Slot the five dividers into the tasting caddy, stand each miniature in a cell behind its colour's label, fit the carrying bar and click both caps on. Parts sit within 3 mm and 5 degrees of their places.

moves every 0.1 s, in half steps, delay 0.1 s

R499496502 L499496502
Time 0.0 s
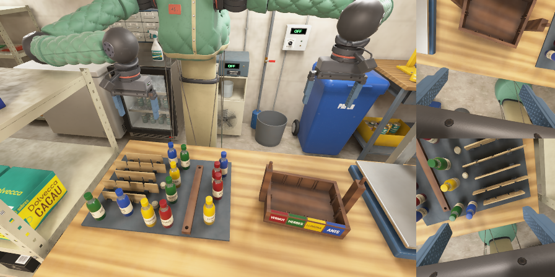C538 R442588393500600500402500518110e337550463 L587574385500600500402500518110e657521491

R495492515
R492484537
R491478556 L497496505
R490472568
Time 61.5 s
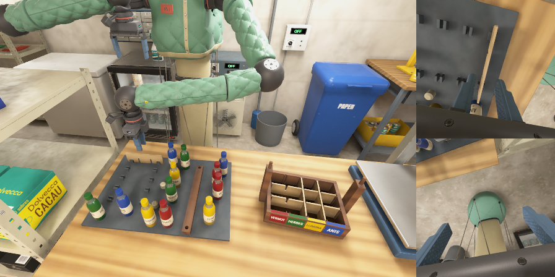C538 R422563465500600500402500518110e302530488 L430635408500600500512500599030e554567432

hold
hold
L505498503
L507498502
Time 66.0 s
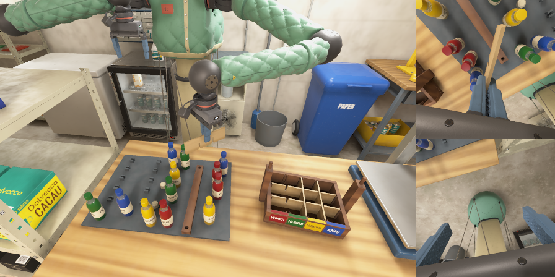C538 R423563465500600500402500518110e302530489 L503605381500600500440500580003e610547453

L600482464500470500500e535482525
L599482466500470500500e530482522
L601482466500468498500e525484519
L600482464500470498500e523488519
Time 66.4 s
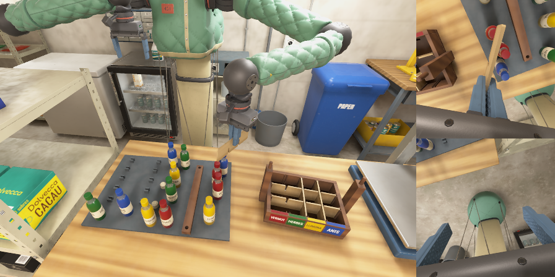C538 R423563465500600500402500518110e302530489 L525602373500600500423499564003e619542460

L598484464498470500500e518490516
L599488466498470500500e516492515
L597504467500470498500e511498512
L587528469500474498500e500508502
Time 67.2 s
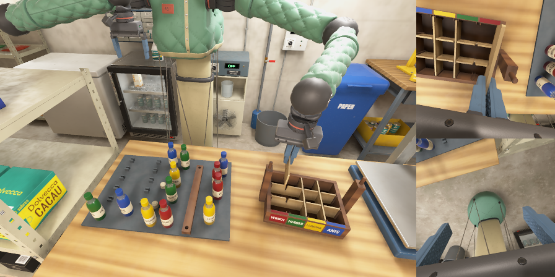C538 R423563465500600500402500518110e301530489 L562614359500600501405500530003e626543468

L523566494498492500500
L514540497500494500500
L506518501
hold
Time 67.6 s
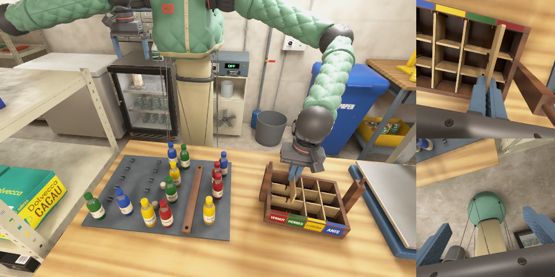C538 R423563465500600500402500518110e301530489 L567628357500600500403500525003e624547468

hold
hold
hold
hold
L495494503
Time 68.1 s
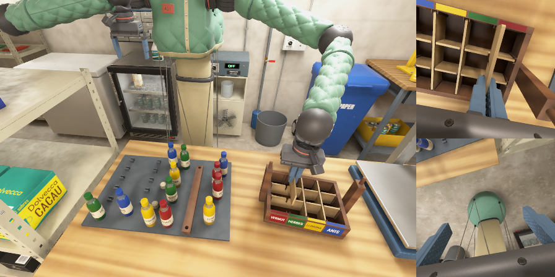C538 R423563465500600500402500518110e301530489 L567628357500600500403500525003e624547468

hold
L497494503
hold
hold
L499516502506500499500
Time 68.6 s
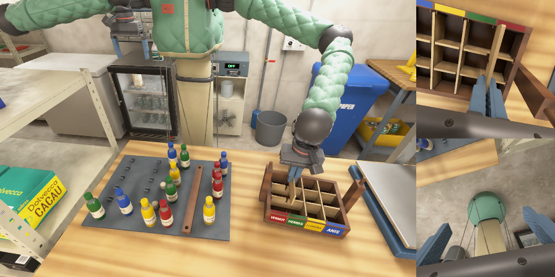C538 R423563465500600500402500518110e301530489 L566628357500600500403500525003e624547468

L499536504514500497500
L497538503e463520468
L496526501503500497500
L500516500498500499500
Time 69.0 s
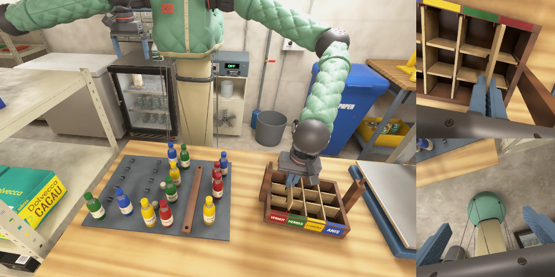C538 R423563465500600500402500518110e301530489 L566636357502600507403500525003e620550465

L499516502496500501500
L499518504492500502500
L499522504488500503500
L499532504490500502500
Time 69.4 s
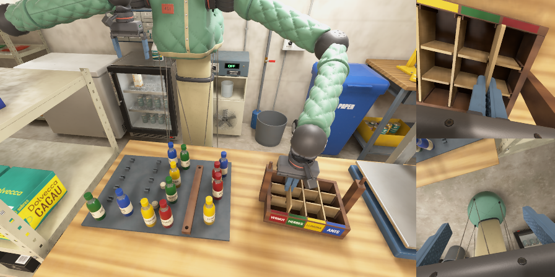C538 R423562465500600500402500518110e301530489 L566641357501600502403500525003e621552467

L499536502
L499534502
L499528502
L497514503
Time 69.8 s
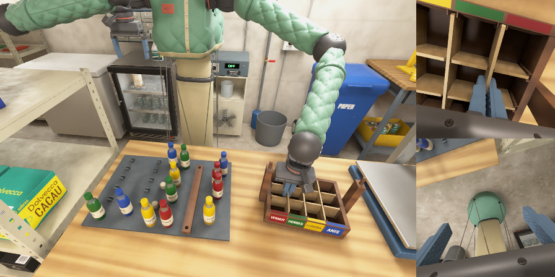C538 R423563465500600500402500518110e301530489 L567648357500600500403500525003e620555467

hold
hold
hold
L499496502500500500539
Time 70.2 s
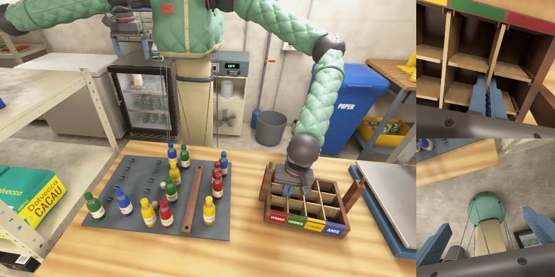C538 R423563465500600500402500518110e301530489 L566649357500600500403500525003e620555467

hold
hold
hold
hold
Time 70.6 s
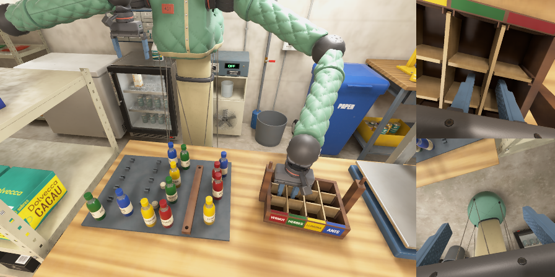C538 R423563465500600500402500518110e301530489 L566649357500600500403500525042e620556467

hold
L499492502
L499478502
L499456502
L499424504e504474493
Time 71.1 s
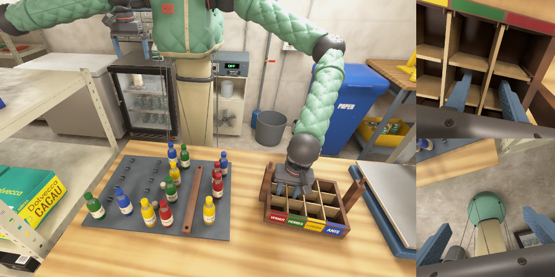C538 R423563465500600500402500518110e301530489 L566648357500600500403500525042e620555467

L498398507e509464494
L499384515e515462501
L494388526e515466505
L488406546
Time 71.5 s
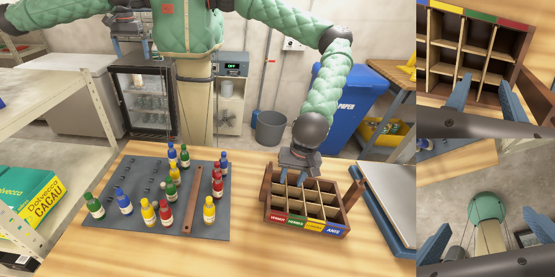C538 R423563465500600500402500518110e301530489 L566628358500600500403500525042e625547469

L480432564
L469466584
L455494597
L440510594
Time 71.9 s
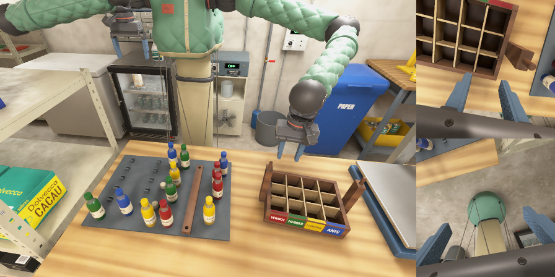C538 R423563465500600500402500518110e301530489 L562614371500600500403500525042e633540476

L426514586
L411516568e481522482
L399516551e466526463
L390514530
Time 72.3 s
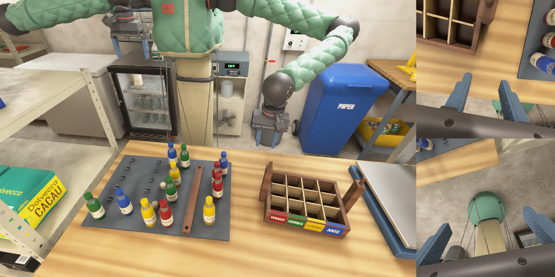C538 R423562465500600500402500518110e301530489 L547617389500600500403500525042e634542479

L388512514
L395510498
L401508491
L432504490
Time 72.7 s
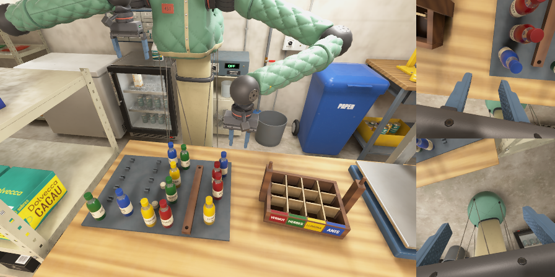C538 R423563465500600500402500518110e301530489 L524620392500600500403500525042e624549468

L455500494e461516466
L481498498e476506479
L494496501
hold
